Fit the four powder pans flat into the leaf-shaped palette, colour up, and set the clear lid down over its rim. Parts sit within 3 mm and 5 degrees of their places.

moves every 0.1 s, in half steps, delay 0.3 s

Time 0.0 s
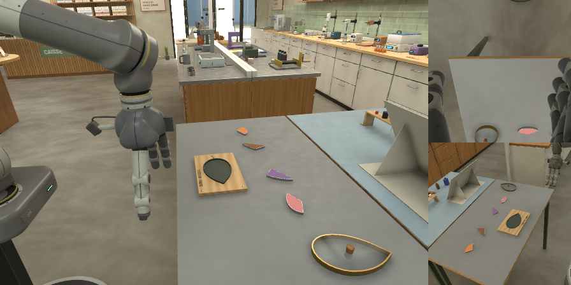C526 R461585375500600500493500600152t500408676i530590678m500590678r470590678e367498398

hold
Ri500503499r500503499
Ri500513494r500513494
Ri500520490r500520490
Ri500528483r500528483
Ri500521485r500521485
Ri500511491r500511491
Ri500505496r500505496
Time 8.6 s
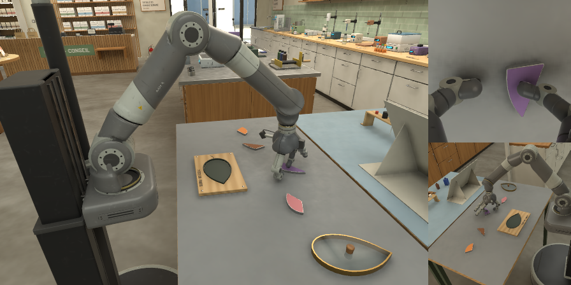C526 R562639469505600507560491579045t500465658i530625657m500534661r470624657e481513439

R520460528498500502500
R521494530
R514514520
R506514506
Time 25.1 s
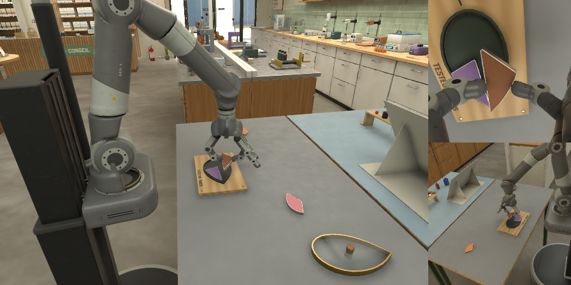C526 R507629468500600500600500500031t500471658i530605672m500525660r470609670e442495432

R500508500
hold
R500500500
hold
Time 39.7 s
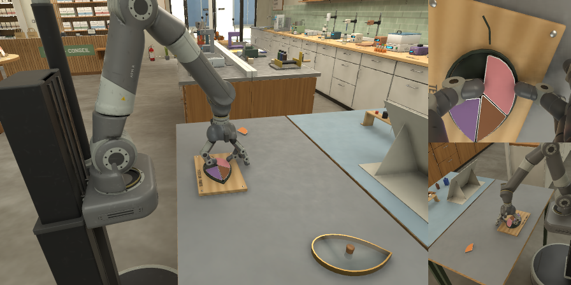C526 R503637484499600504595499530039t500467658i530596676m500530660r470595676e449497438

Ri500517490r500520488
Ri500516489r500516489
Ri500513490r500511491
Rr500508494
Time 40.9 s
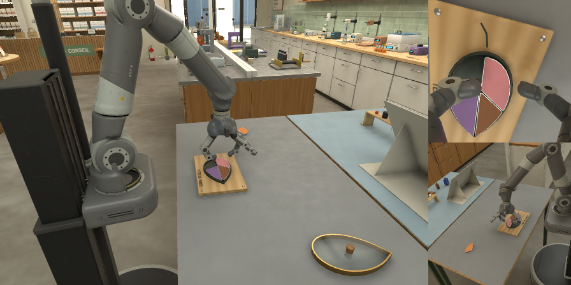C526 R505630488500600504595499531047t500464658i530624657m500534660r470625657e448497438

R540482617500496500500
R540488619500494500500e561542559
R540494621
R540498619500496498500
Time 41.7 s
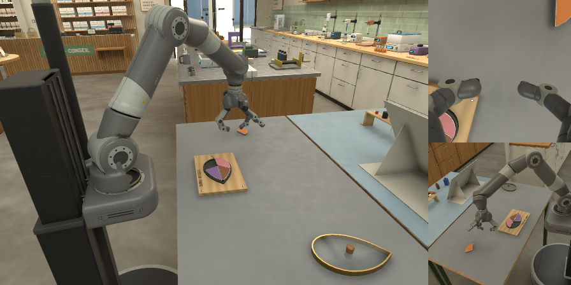C526 R521622537499600501593501537047t500464658i530625657m500534660r470625657e470515465

R530514592
R523516574502498498500
R519518552502498498500
R513516530502498498500
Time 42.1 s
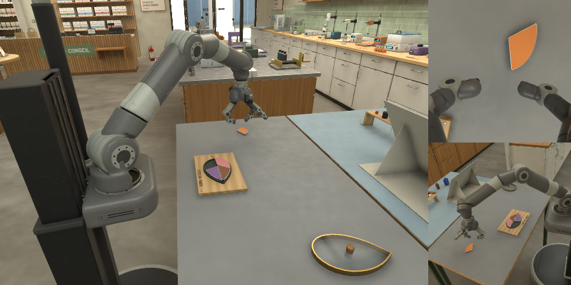C526 R529624562499600500592501540047t500464658i530625657m500534660r470625657e477535483

R506512514
hold
hold
hold
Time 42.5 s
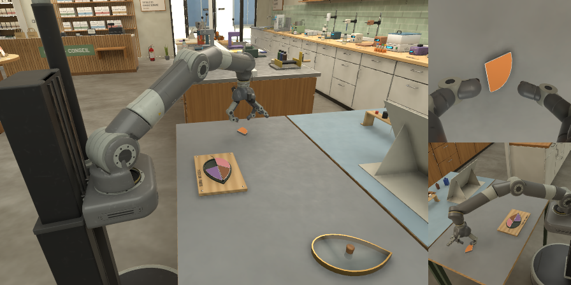C526 R532628572499600500591501541047t500464658i530625657m500534660r470625657e479545490

R500504498
R502510494
R502518490500498500500
R502526486
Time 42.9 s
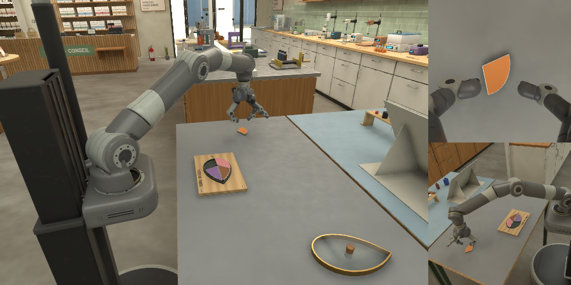C526 R532628572500600500591500541047t500464658i530625657m500534660r470625657e479545490

R502530486
R502530488
R500522494500498498500
R500514498
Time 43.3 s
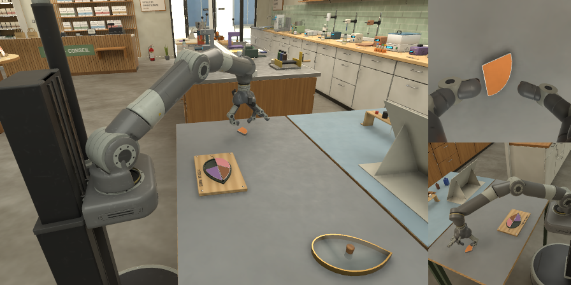C526 R533633569500600500591500542047t500464658i530625657m500534660r470625657e480544488

R500514498
R500518498
R500514500
R500508500
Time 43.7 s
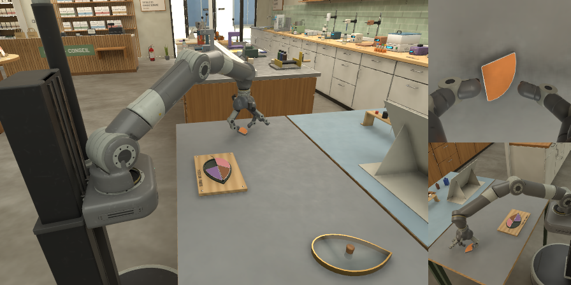C526 R533638568501600500591499543047t500464658i530625657m500534660r470625657e480544488

hold
hold
R500500500
hold
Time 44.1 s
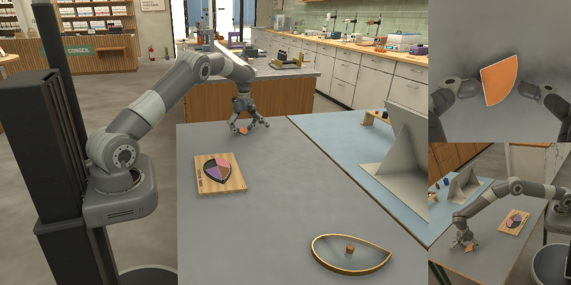C526 R533641568501600500591499543047t500464658i530625657m500534660r470625657e480545488

Rt500503500m500496500
Rt500504500
Rm500495500
Rt500506500m500495500
Rt500502499m500498499r500499501
Rt500504499i500497502m500495498r500496504
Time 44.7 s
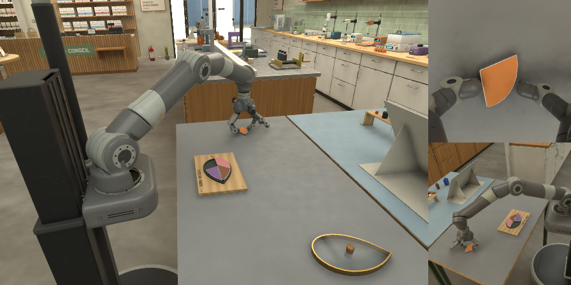C526 R533641568501600500591499542040t500467658i530625657m500530660r470625657e481545488

Rt500506497i500493506m500491496r500493506
Rt500507497i500493506m500490496r500493506
Ri500492506r500492506
R500494500i500492506r500492506
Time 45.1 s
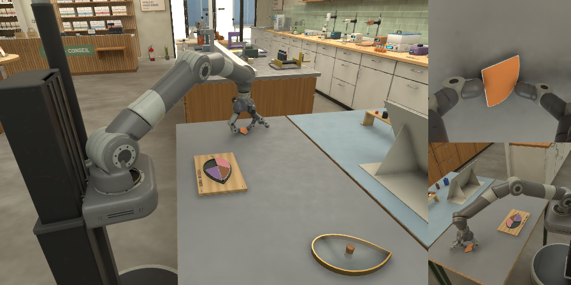C526 R533641568501600500591499542038t500468658i530621660m500529660r470622660e481545488

R500486500i500492506r500492506
R498478498500498500500i500492505r500492505
R496474492500494500500i500492505r500492505
R490466476500480500500i500493504r500493504
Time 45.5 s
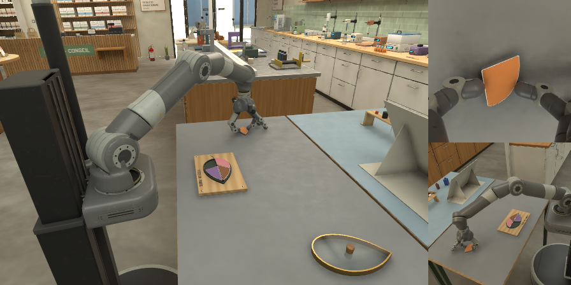C526 R533639568501600500591499542038t500468658i530612667m500529660r470612667e480544488

R481460458500464500500i500493504r500493504
R473460440500446500500
R465466427500434502500i500495502r500495502
R461472419500428502500
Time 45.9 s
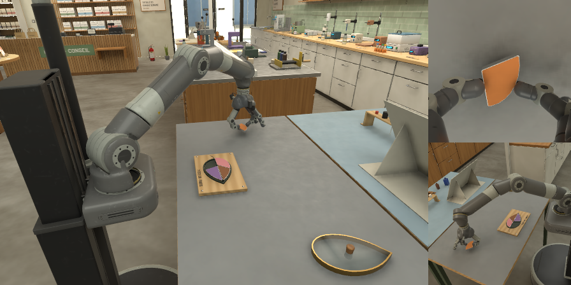C526 R531632563501600500583499556038t500468658i530603673m500529660r470603673e479536483

R459476415498424500500i500497501r500497501
R459482415498422500500i500496502r500496502
R459488415498422502500
R459490413498422502500
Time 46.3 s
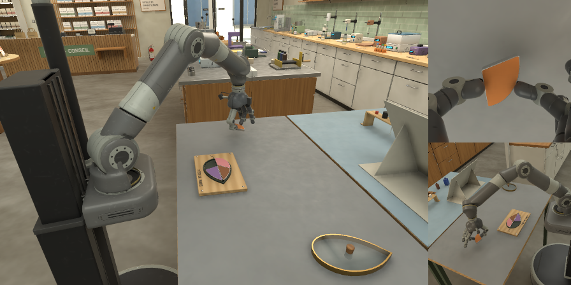C526 R522626546501600501542498591037t500468658i530598675m500529660r470598675e475519466

R459492415498424502500e479460430
R459496415498422502500
R461498415498422500500
R459500415498424500500
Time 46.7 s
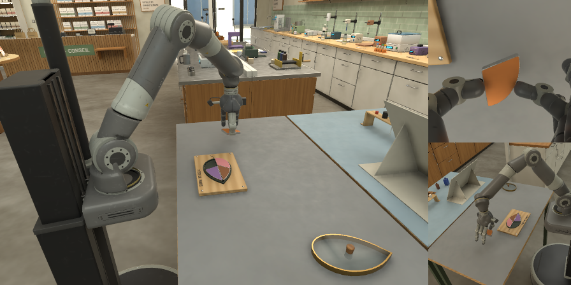C526 R513624527500600501483499598037t500468658i530595677m500529660r470595677e469508450

R459502415498424502500
R461504413498422502500
R461506415498422502500
R461510419498426500500
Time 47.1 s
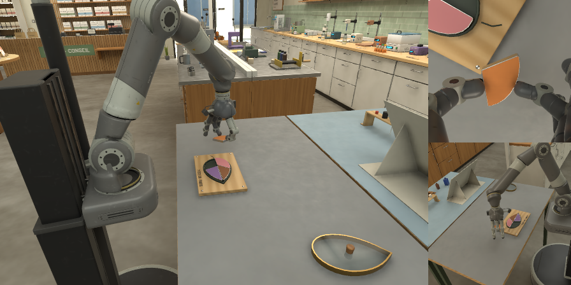C526 R504624508500600501430499571037t500468658i530594677m500529660r470594677e460501437

R463516425498432500500
R469518437498442502500
R477520450498456502500
R485520468500472502500
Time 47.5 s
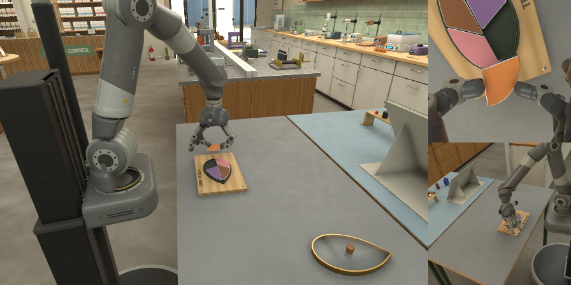C526 R495626490500600500402500522037t500468658i530594677m500529660r470594677e446495430

R492518484500486500500
R498516494498494500500
R500512498
hold
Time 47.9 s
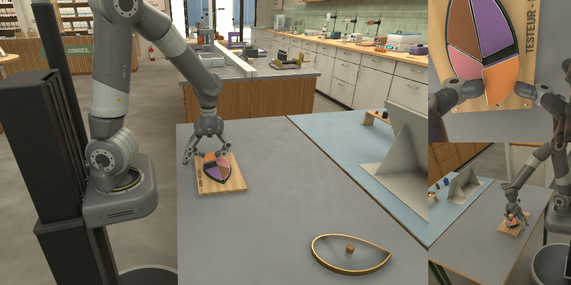C526 R491631482500600500400500498037t500468658i530594677m500529660r470594677e442495429

hold
R500500502
hold
R500500500502500500500
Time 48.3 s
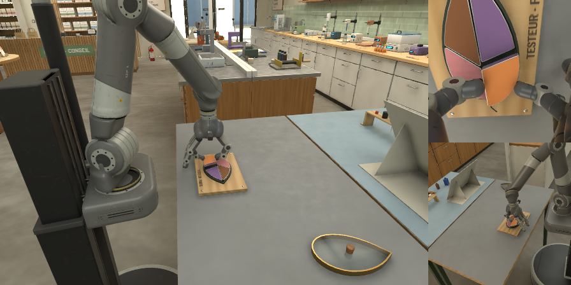C526 R491632482499600499400499497037t500468658i530594677m500529660r470594677e444495429

R500504498506498502500
R502508496508498504500
R504510496506498502500
R502508498
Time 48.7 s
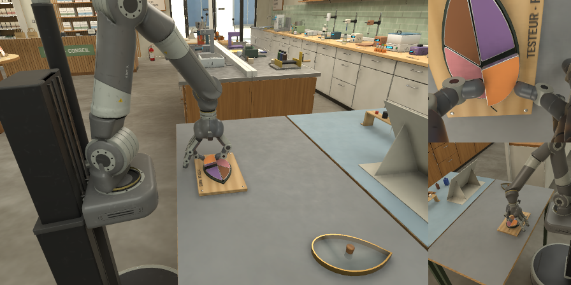C526 R491633482499600501400499496037t500468658i530594677m500529660r470594677e445495429

R500506498
R502504498
R504506498
R502508500
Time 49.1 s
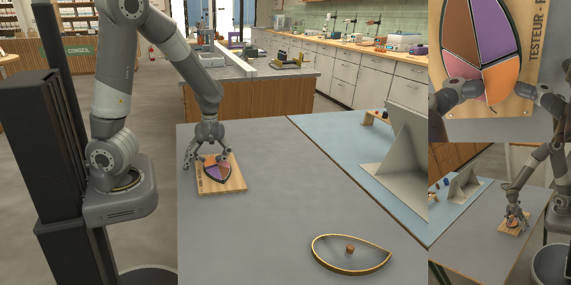C526 R492635482498600504400498496037t500468658i530594677m500529660r470594677e446495428

hold
R498500500
R498500500
hold
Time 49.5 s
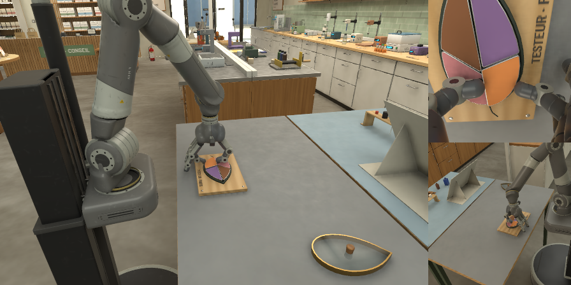C526 R492636482498600504400498496037t500469658i530594677m500529660r470594677e448496428

hold
hold
Rt500503498m500495498
Rt500501500m500499500
Rt500498500m500502500
